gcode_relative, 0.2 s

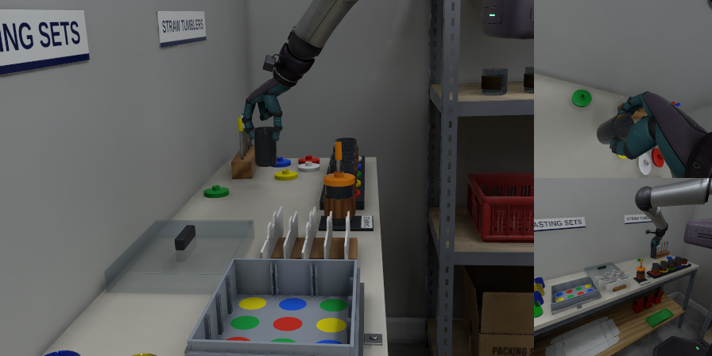R 614 -137 128, 0 0 -100, 90 -44 0, 45, tips 15 14 124, 24 73 125, 7 74 125, -9 41 58, -21 40 52. Base. Camera 373 1251 385, 16 -95 -25, -99 -16 -5

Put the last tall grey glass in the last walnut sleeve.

G91 G1 X-31.6 Y-31.6 Z17.7 A0.0 B0.0 C0.0 S30.1
M100 (ring) -0.9 0.7 -0.7
